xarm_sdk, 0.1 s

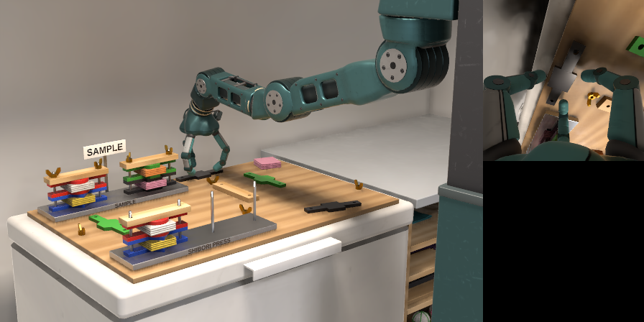R 734 -38 36, 0 0 -100, -98 21 0, 63, tips 0 -40 147, 35 20 147, -34 20 147. Base. Camera -779 1239 618, 70 -66 -27, -69 -73 -1
arm.set_servo_cartesian([734.4, -38.2, 36.2, 179.8, 0.1, -101.9])
arm.set_gripper_position(365)
arm.move_thumb(0.0, -40.3, 147.4)
arm.move_index(34.7, 20.0, 147.0)
arm.move_middle(-34.4, 19.9, 147.0)
base.move(0.0, 0.0, 0.0)

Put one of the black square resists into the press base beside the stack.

arm.set_servo_cartesian([734.4, -38.4, 30.7, 179.9, 0.0, -101.8])
arm.set_gripper_position(368)
arm.move_index(34.4, 19.9, 146.5)
arm.move_middle(-34.0, 19.7, 147.5)
base.move(-0.1, 0.0, 0.0)
